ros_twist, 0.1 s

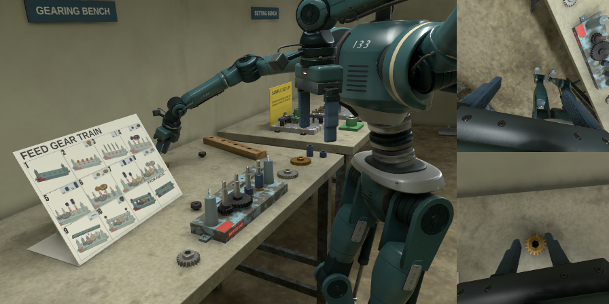R 637 -502 63, 39 -28 -88, -58 -81 0, 44. L 324 261 307, 0 0 -100, 0 -100 0, 110. Base. Camera 618 923 492, -17 -94 -30, -98 19 -6

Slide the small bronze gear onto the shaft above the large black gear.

right_twist: {linear: {x: -0.005, y: -0.002, z: -0.045}, angular: {x: 0.00, y: 0.00, z: 0.00}}
right_gripper: {position: 0.044}
left_twist: {linear: {x: 0.000, y: 0.000, z: 0.000}, angular: {x: 0.00, y: 0.00, z: 0.00}}
left_gripper: {position: 0.110}
cmd_vel: {linear: {x: 0.000, y: 0.000}, angular: {z: 0.00}}
